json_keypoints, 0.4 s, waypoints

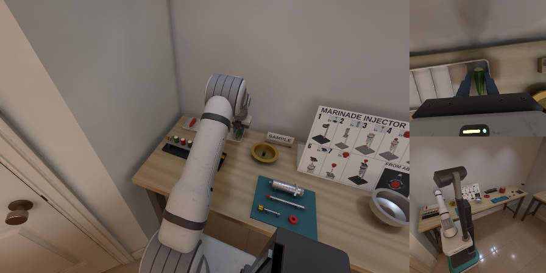R 78 -697 25, -1 -21 -98, -100 2 0, 31. Base. Head -67 43. Camera -44 73 693, 28 -67 -68, -92 -39 0
{"arm": {"points": [79.1, -672.5, 142.8, 103.9, -697.8, 25.3, 52.8, -696.9, 25.4]}, "base": [0.0, 0.0, 0.000], "head": [-1.174, 0.751]}

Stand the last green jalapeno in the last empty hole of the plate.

{"arm": {"points": [79.0, -672.5, 141.6, 102.3, -697.8, 24.1, 54.3, -697.0, 24.2]}, "base": [0.1, 0.0, 0.000]}
